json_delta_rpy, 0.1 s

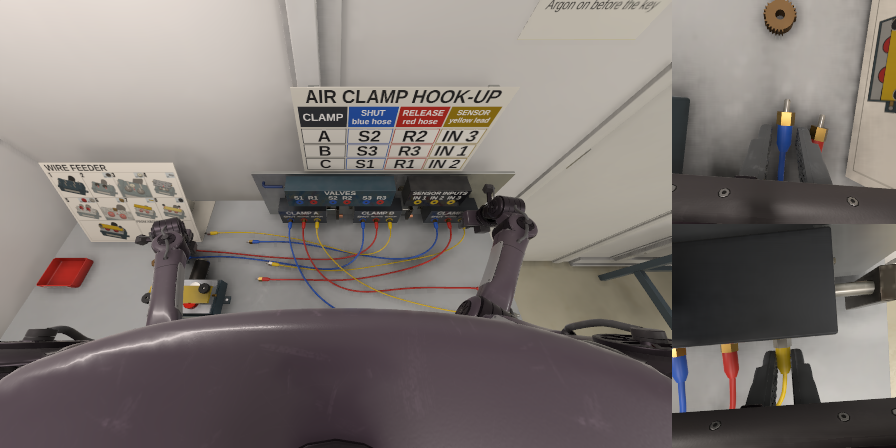R 522 -471 62, 28 -1 -96, -1 -100 0, 12. L 421 537 14, -1 30 -95, 100 5 0, 23. Base. Head 0 60. Camera 122 -1 778, 50 0 -87, 0 -100 0

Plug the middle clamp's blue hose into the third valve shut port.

{"right": {"grip": 0.25}, "left": {"grip": 0.00}}
